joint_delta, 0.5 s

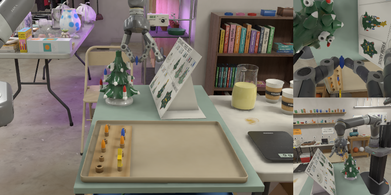R joints -40 43 -47 68 -14 101 -5, 673 98 224, -7 -22 -97, 88 -47 5, 8, tips 0 -18 175, 30 103 174, 0 14 178, -30 94 176. Torso joints 674. Base. Camera 193 -1164 555, 36 86 -36, 92 -38 2

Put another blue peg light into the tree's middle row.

R452564500386500606581492t500506498i500505497m500488495r500500500 B500500500
